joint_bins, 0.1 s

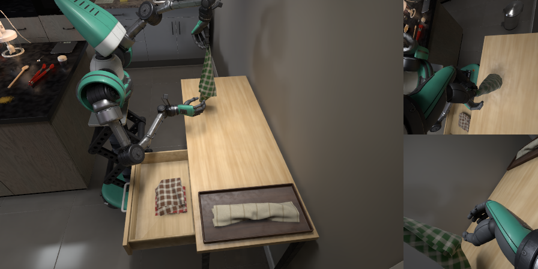R joints 22 37 -62 121 124 63 -3, 481 -36 1037, 76 65 5, 65 -76 0, 35, tips 15 22 125, 21 72 126, 4 72 125, -12 73 121, -28 74 109. L joints 136 4 -128 44 140 -115 163, 527 91 1296, 25 -33 -91, 65 -65 41, 0, tips 18 -41 125, 25 -50 126, 4 -46 125, -12 -46 122, -28 -49 109. Torso joints 317. Base. Camera 354 -1139 1863, 9 71 -70, 99 -12 0

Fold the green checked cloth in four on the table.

128 111 122 118 116 146 125 92 128 128 128 128 128 128 128 128 128 128 128 128 128 128 128 128 128 128 128 128 128 128 0 128 128 128 128 128 128 128 128 128 128 128 128 128 128 128 128 128 128 128
